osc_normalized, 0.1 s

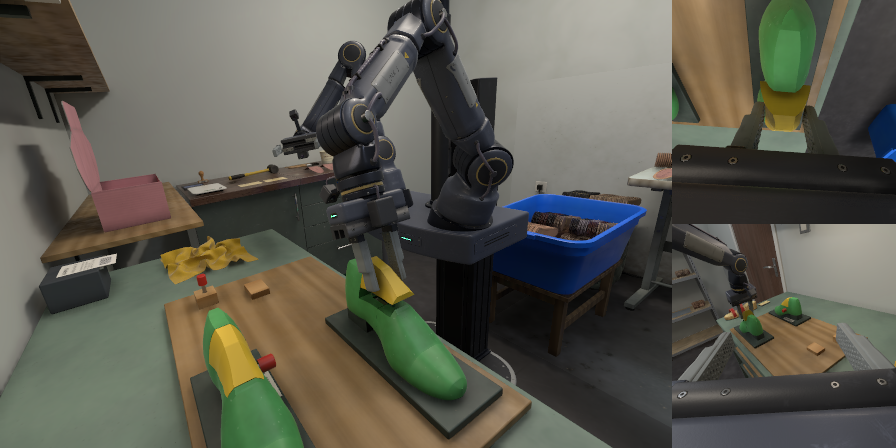R 370 -176 286, 58 81 -7, 81 -58 -10, 110. L 501 346 128, 0 32 -95, -100 2 0, 40. Base. Camera 771 671 356, -49 -81 -31, -84 54 -9

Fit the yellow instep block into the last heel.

[0.000, 0.000, 0.000, 0.000, 0.000, 0.000, -1.00, -0.002, -0.009, -0.013, 0.008, -0.010, 0.014, 0.50, 0.000, 0.000, 0.000]
